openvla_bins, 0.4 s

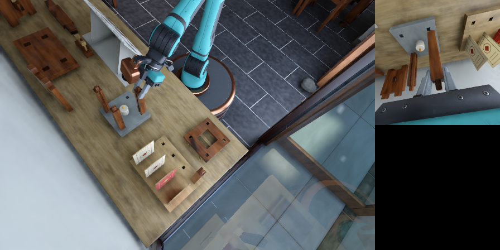R -190 -126 802, -51 69 52, 69 68 -23, 26. Camera 919, 12 -41 -90

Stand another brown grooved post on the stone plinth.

127 129 132 129 128 129 0
